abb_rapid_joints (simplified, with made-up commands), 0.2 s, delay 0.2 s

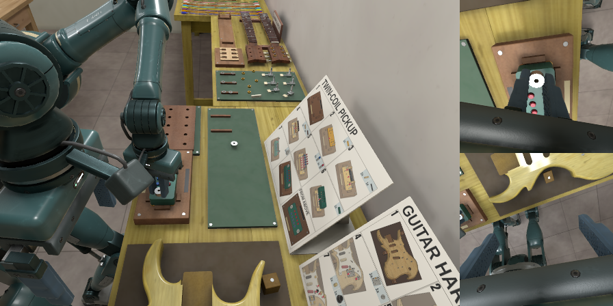R joints 146 48 -112 105 -50 102 -126, 364 -220 1163, 0 0 -100, 0 -100 0, 110. L joints 123 19 -119 116 -67 63 160, 354 46 935, 1 0 -100, -97 24 -1, 19. Torso joints 343. Base. Camera 525 -386 1471, -2 73 -68, 100 7 5
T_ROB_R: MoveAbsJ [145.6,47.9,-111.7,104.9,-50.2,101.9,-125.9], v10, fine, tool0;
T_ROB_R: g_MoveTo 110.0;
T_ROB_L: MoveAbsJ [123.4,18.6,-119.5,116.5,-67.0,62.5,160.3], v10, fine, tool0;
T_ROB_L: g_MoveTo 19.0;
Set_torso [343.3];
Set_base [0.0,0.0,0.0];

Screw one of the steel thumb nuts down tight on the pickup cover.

T_ROB_L: MoveAbsJ [122.8,19.6,-120.6,117.1,-68.3,61.8,159.9], v30, fine, tool0;
T_ROB_L: g_MoveTo 13.7;
Set_base [-0.1,0.1,0.0];
